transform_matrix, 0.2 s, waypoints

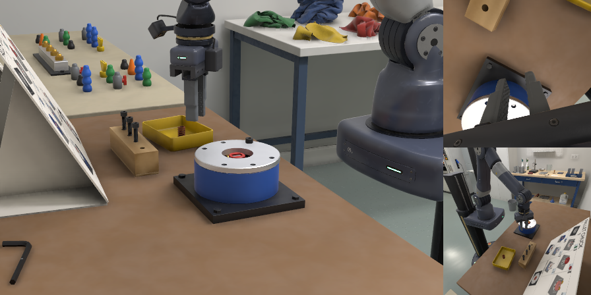R 460 -118 977, 0 0 -100, -77 -64 0, 24. Base. Camera 1043 947 1329, -48 -81 -33, -86 51 0
matrix: 0.636 -0.772 -0.005 0.460 -0.772 -0.636 0.003 -0.118 -0.005 0.002 -1.000 0.977; gripper: 0.024
base: 0.000 0.000 0.000

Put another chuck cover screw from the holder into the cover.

matrix: 0.824 -0.567 -0.006 0.486 -0.567 -0.824 0.001 -0.156 -0.005 0.002 -1.000 0.977
